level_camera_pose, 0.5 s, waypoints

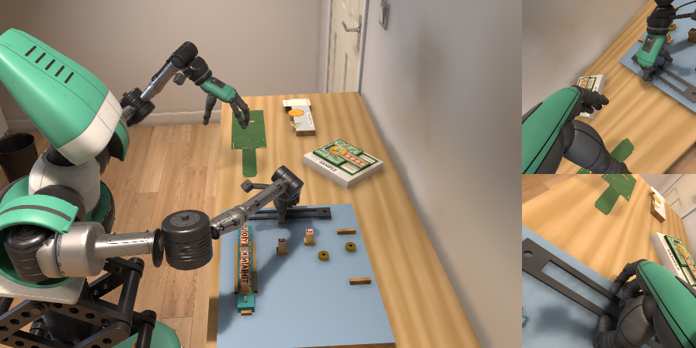R 29 877 1069, 0 100 0, 1 0 100, 20, tips 17 22 107, 17 70 108, 7 43 69, -10 41 61, -22 40 55. L -127 668 1246, 1 100 0, -98 0 21, 96, tips 15 12 123, 21 -106 124, 4 -106 125, -13 -107 122, -28 -104 102. Base. Camera 899, -2 56 83, 100 3 0
R507719517500600500501500600020t500500500i500500500m500500500r500500500l500500500 L468667562501600500402500521096t500500500i500500500m500500500r500500500l500500500 B500500500

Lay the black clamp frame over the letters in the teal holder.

R504708511500600500520500598005t500511496i502488495m500501496r500501497l500501497
